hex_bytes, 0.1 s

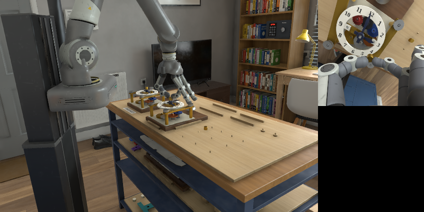R 40 309 1122, 0 100 0, 85 0 -53, 7, tips 0 -18 158, 30 106 171, 0 12 160, -30 107 171. Base. Camera 461, -1 30 95, 100 5 0

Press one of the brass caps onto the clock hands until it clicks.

88878D7F37FF809911FFF8008008008008008008008008008007E9807800800800
